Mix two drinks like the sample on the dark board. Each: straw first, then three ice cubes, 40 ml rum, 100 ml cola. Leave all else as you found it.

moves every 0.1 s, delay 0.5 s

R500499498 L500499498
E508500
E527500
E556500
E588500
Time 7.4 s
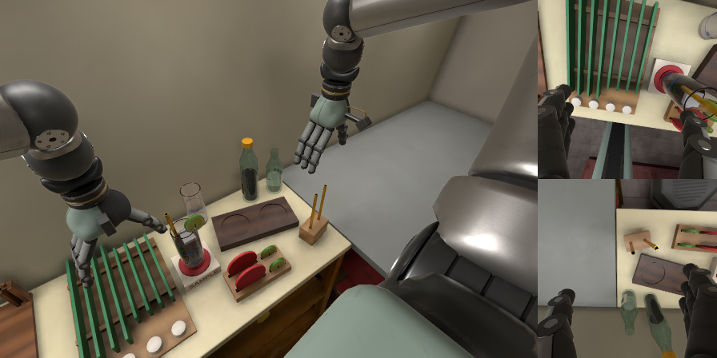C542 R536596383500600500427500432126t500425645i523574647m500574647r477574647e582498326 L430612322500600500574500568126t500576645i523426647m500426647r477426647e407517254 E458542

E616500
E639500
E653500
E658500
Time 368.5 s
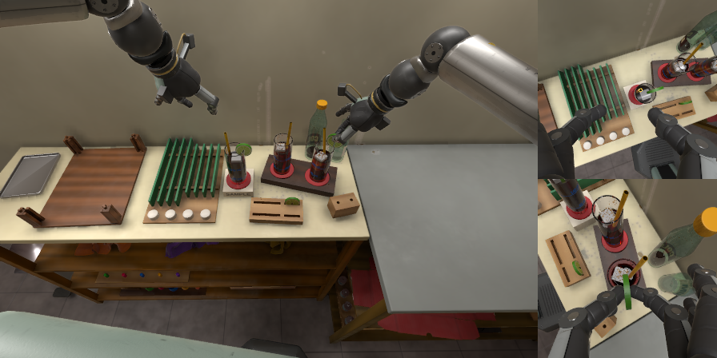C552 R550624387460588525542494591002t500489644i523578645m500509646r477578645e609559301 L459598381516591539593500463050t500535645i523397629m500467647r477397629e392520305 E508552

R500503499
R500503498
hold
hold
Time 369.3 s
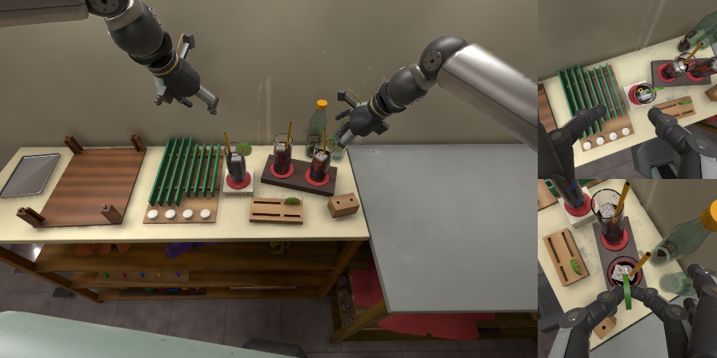C552 R550628386460588525542493591002t500489644i523578645m500509646r477578645e610561300 L459598381516591539593500463050t500535645i523397629m500467647r477397629e392520305 E508552

R500509498
R500509497
R500508497
R500505497
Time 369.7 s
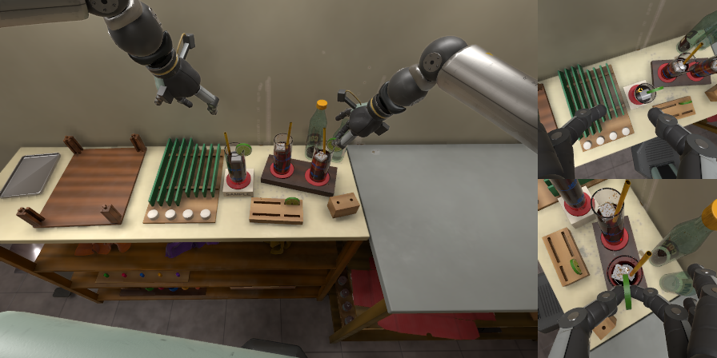C552 R550629386460588526542493591002t500489644i523578645m500509646r477578645e610562300 L459598381516591539593500463050t500535645i523397629m500467647r477397629e392520305 E508552

hold
R500500499
hold
hold
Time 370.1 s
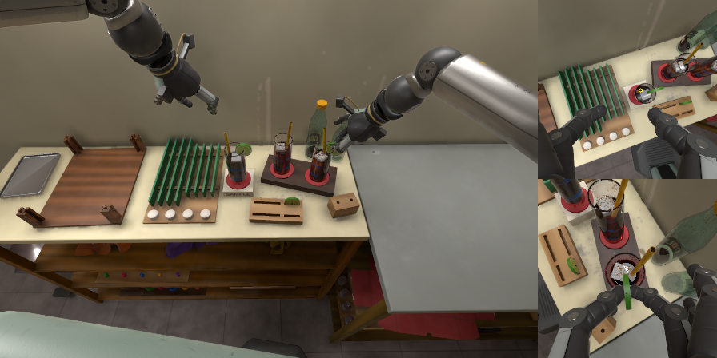C552 R550633386460588526542493591002t500489644i523578645m500509646r477578645e610564300 L459598381516591539593500463050t500535645i523397629m500467647r477397629e392520305 E508552

hold
R500499498t500505498m500491496
R500498498t500501500m500499500
R500498499t500499500m500501500
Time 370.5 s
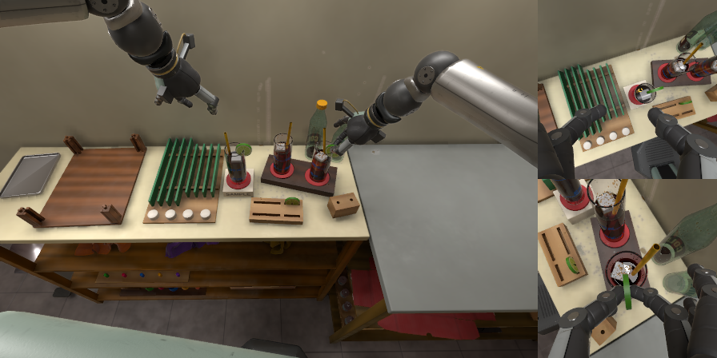C552 R550634386460588526542493591002t500489644i523578645m500509646r477578645e610564300 L459598381516591539593500463050t500535645i523397629m500467647r477397629e392520305 E508552

hold
Rt500499500m500500499
Rt500499500m500501500
Rt500495500m500504500
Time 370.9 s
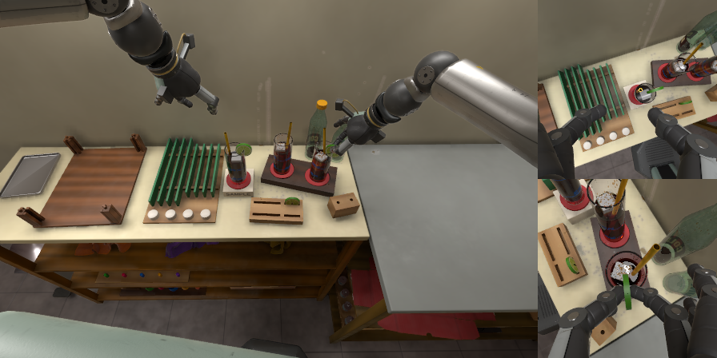C552 R550634385460588526542493591002t500489644i523578645m500509646r477578645e610564300 L459598381516591539593500463050t500535645i523397629m500467647r477397629e392520305 E508552

Rt500492500i500512494m500508500r500511494
Rt500493500i500517491m500506500r500514492
Rt500496500i500516490r500518490
Rt500499500i500512491r500515490
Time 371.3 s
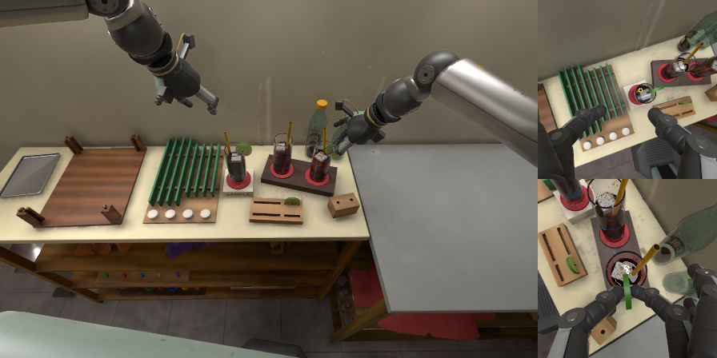C552 R550634385460588526542493591006t500487645i523578645m500511646r477578645e610564300 L459598381516591539593500463050t500535645i523397629m500467647r477397629e392520305 E508552

Rr500511492
Rr500506495
hold
Rr500502498
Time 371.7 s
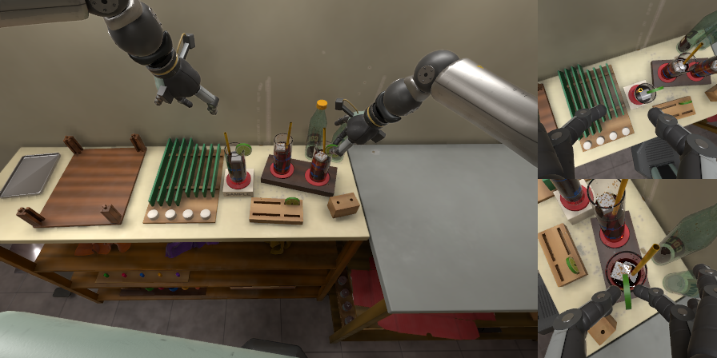C552 R550634386460588526542493591018t500481645i523590639m500517647r477588639e610564300 L459598381516591539593500463050t500535645i523397629m500467647r477397629e392520305 E508552

hold
hold
hold
hold
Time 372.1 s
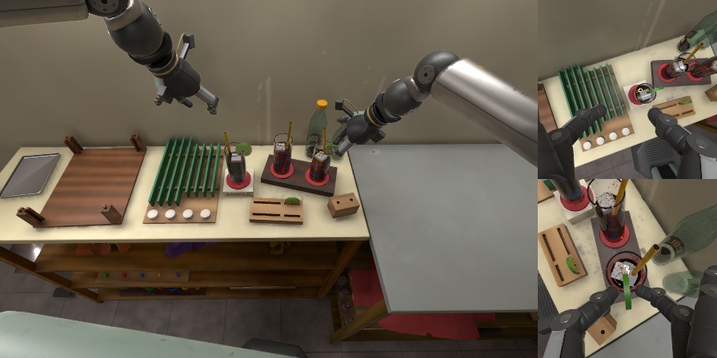C552 R550634386460588526542493591019t500481645i523594636m500517647r477601631e610564300 L459598381516591539593500463050t500535645i523397629m500467647r477397629e392520305 E508552

hold
hold
hold
hold
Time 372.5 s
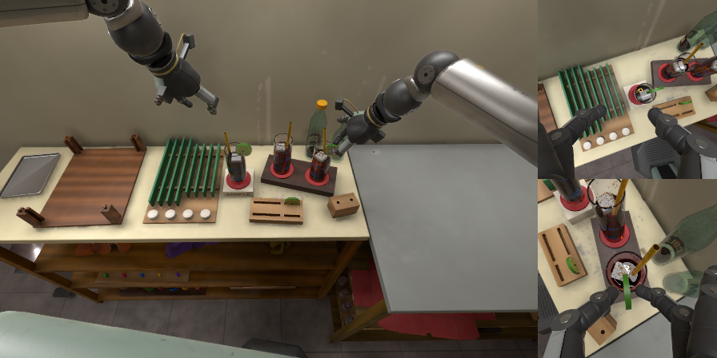C552 R550634386460588526542493591019t500481645i523594636m500517647r477602629e610564300 L459598381516591539593500463050t500535645i523397629m500467647r477397629e392520305 E508552

hold
hold
hold
hold
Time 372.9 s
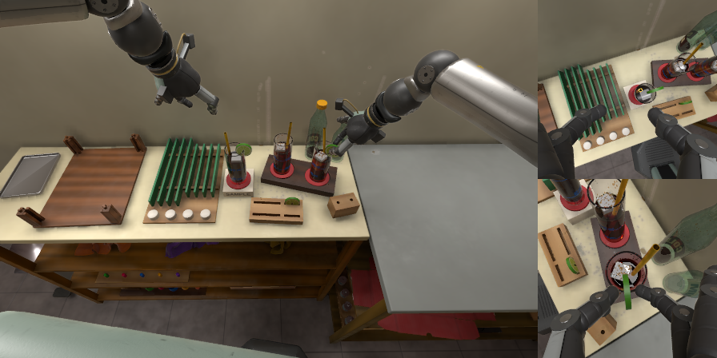C552 R550634386460588526542493591019t500481645i523594636m500517647r477602629e610564300 L459598381516591539593500463050t500535645i523397629m500467647r477397629e392520305 E508552

hold
hold
hold
hold
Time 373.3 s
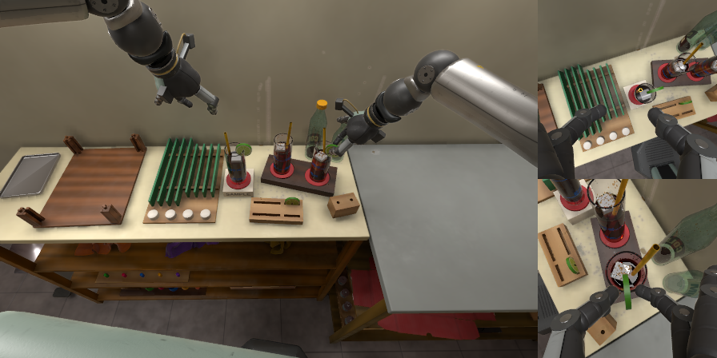C552 R550634386460588526542493591019t500481645i523594636m500517647r477602629e610564300 L459598381516591539593500463050t500535645i523397629m500467647r477397629e392520305 E508552

hold
hold
hold
R500488498t500499500m500502500
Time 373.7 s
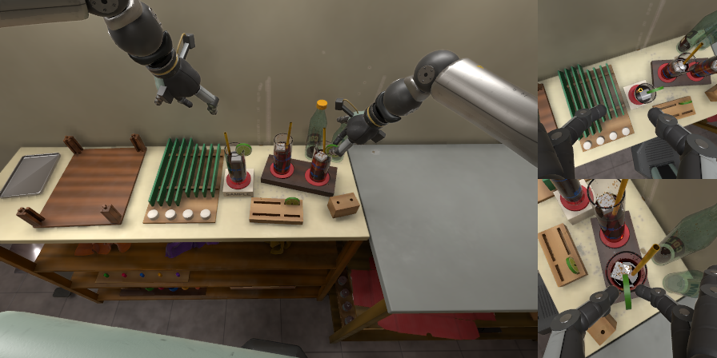C552 R550634386460588526542493591019t500481645i523594636m500517647r477602629e610564300 L459598381516591539593500463050t500535645i523397629m500467647r477397629e392520305 E508552

R500475498
R500462499500499499500e499479504
R499456498500497499500t500499500e497475505 Le503500501
R494455494500495500500e495477505
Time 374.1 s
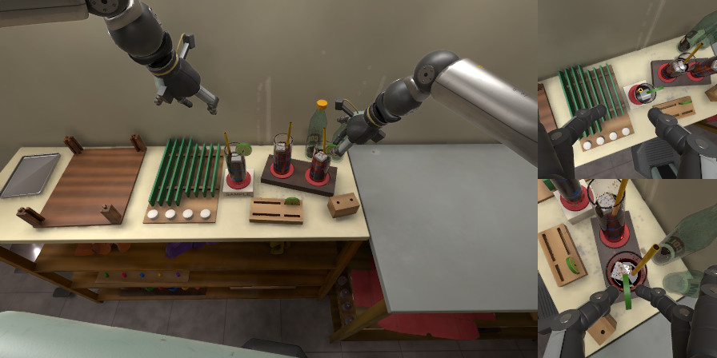C552 R550634386460588526542493591019t500481645i523594636m500517647r477602629e610564300 L459598381516591539593500463050t500535645i523397629m500467647r477397629e392520305 E508552

R488461489500494501500e496479503
R480474482499493500500e496482503
R472483477499492500500e497484502
R464495469499490500500
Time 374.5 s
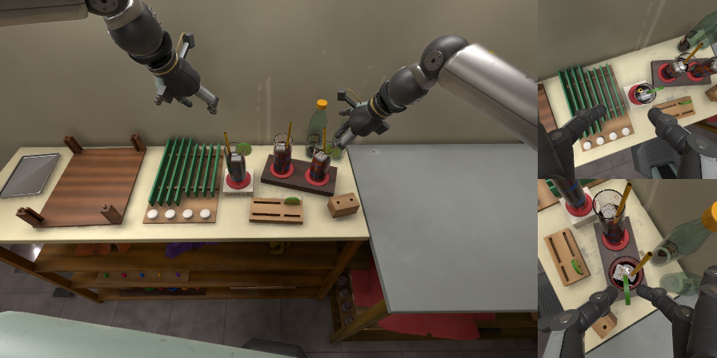C552 R550620385460588525541492591021t500480645i523594636m500519647r477602629e611555300 L459596381516591539593500463050t500535645i523397629m500467647r477397629e392518304 E508552

R460504466500490500500
R464517469500491500500
R471528475499492500500
R479541482499493500500
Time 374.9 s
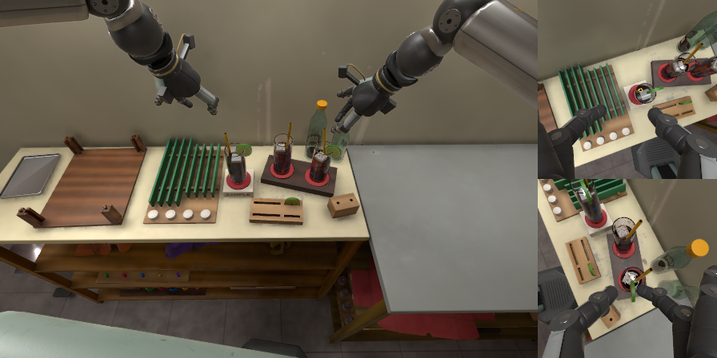C552 R543608380458588521532493594022t500479645i523594636m500519647r477602629e610548301 L459598381516591539593500463050t500535645i523397629m500467647r477397629e392519305 E508552

R486551487500494501500
R492559491500495501500
R496561494500497500500
R499561495500498500500
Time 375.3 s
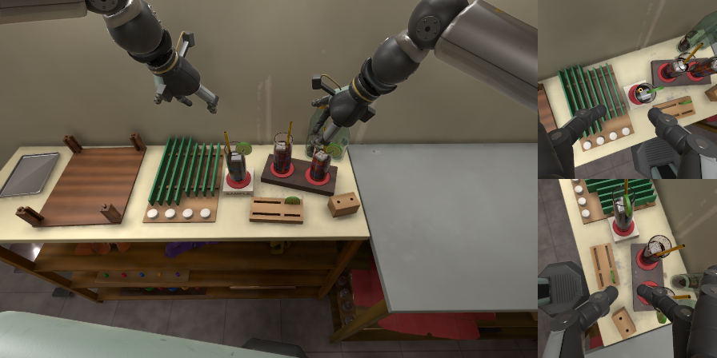C552 R528611367456588515519493598022t500479645i523594636m500519647r477602629e609552302 L459597381516591539593500463050t500535645i523397629m500467647r477397629e393519305 E508552

R500555498501498500500
R501544498
R501530498
R501516498
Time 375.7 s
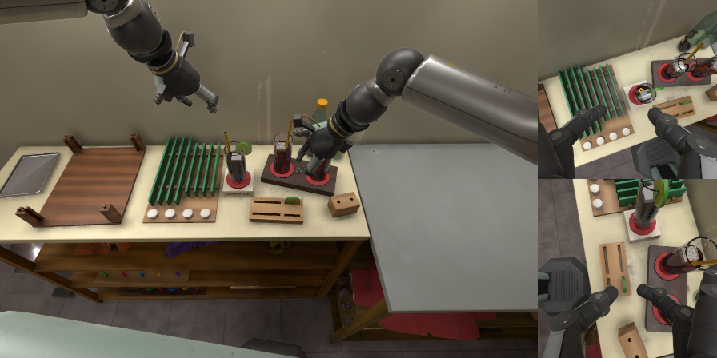C552 R522638362454588510510494599022t500479645i523594636m500519647r477602629e606566302 L459597381516591539593500463050t500535645i523397629m500467647r477397629e393519304 E508552

R501504499
R501499499500500500500
R501499499
hold
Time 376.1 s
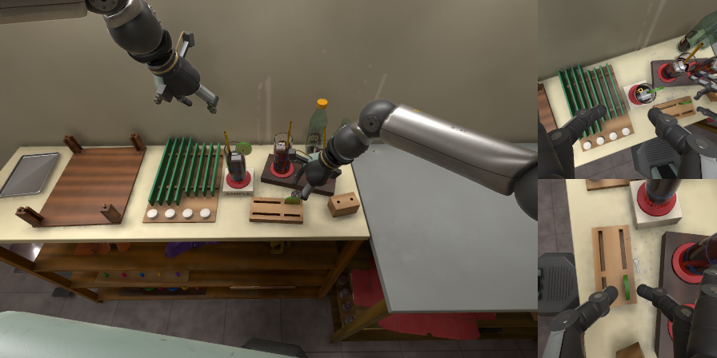C552 R522656362454588510508493599022t500479645i523594636m500519647r477602629e603576301 L459597381516591539593500463050t500535645i523397629m500467647r477397629e393519304 E508552

hold
hold
hold
R499508499
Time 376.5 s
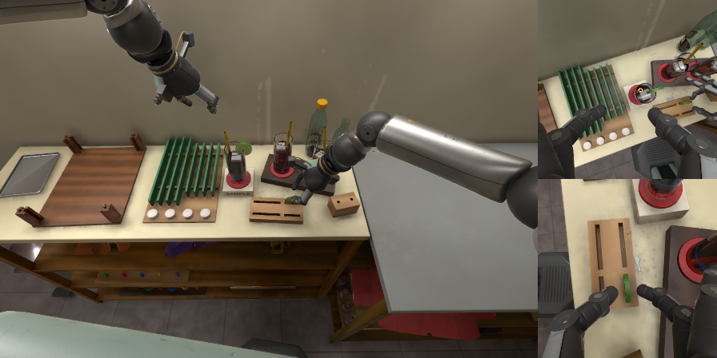C552 R522659362454588509508493599022t500479645i523594636m500519647r477602629e603577301 L459597381516591539593500463050t500535645i523397629m500467647r477397629e393519304 E508552

R498516500500499501500
R499518499e492506502
R500514500
R501508499
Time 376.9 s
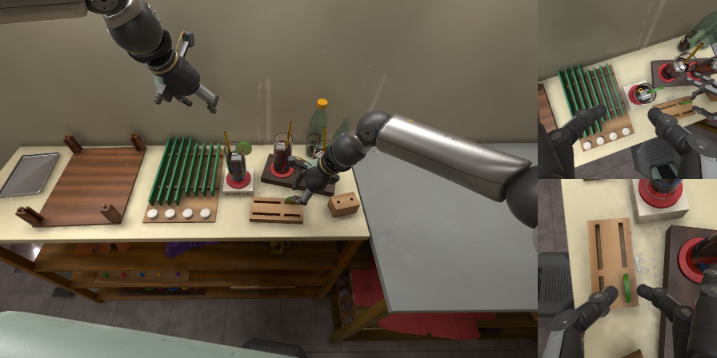C552 R522659362454588509508493599022t500479645i523594636m500519647r477602629e603577301 L459597381516591539593500463050t500535645i523397629m500467647r477397629e393519304 E508552

R501502498
hold
hold
hold
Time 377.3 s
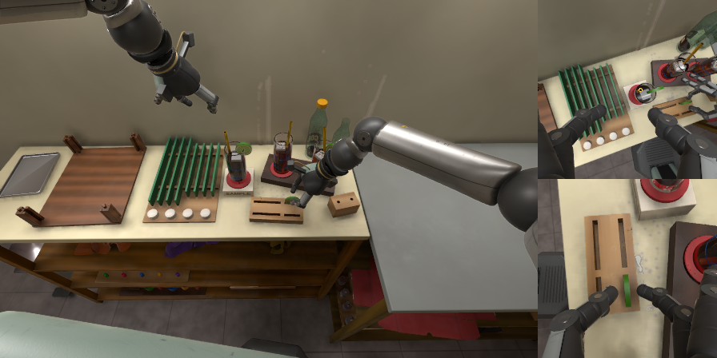C552 R521665362453588509507494600022t500479645i523594636m500519647r477602629e601580301 L459597381516591539593500463050t500535645i523397629m500467647r477397629e393519304 E508552

Rt500503500i500509493m500497500
Rt500505500m500495500
Rt500505500
Rt500505500m500495500
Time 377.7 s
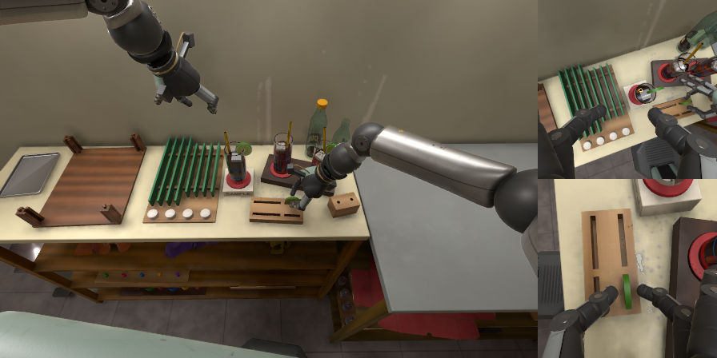C552 R521667362453588509507494600022t500479645i523594636m500519647r477602629e601580301 L459597381516591539593500463050t500535645i523397629m500467647r477397629e393519304 E508552

Rt500505500m500495500
Rt500505500m500495500
Rt500505500m500495500
Rt500505500m500495500
